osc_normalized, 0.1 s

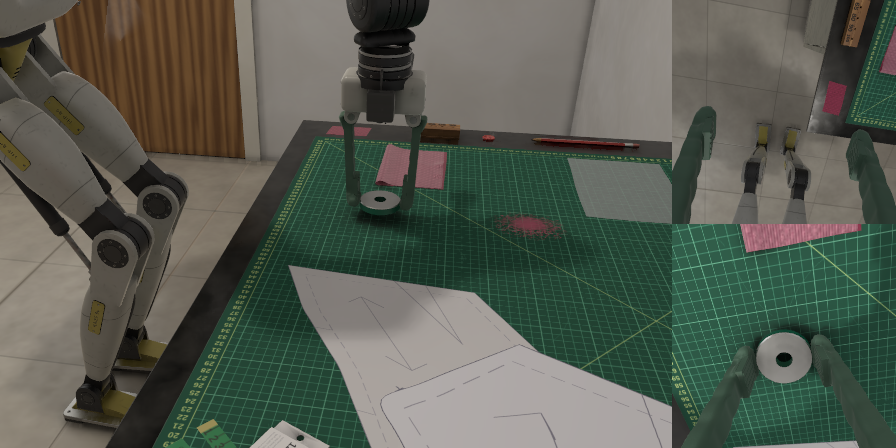R 655 -387 37, 0 0 -100, 100 0 0, 53. L 590 44 252, 0 0 -100, 0 -100 0, 124. Camera 723 -1155 423, -14 86 -49, 99 16 0

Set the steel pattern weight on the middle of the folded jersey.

[0.030, 0.135, 0.002, 0.000, 0.000, 0.000, 0.30, 0.000, 0.000, 0.000, 0.000, 0.000, 0.000, -1.00]
